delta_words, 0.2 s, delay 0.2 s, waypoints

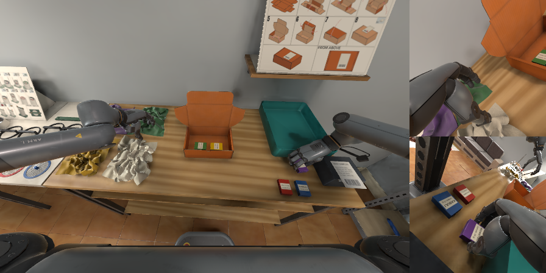R 436 563 299, 0 100 -1, -99 0 -13, 39, tips 16 18 124, 26 73 125, 6 74 125, -15 74 122. L -259 441 407, 2 100 9, -28 9 -95, 70, tips 16 -4 124, 27 -90 125, 6 -90 125, -16 -91 121. Base. Head 0 50. Camera 1396, 0 77 64, 100 0 0

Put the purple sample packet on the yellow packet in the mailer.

R left 6 up 92 away 2 tipaway 0 close 14t501514498i499492499m500496499r500498500 L near 1t500501500i500500500m500500500r500500500 B500500500
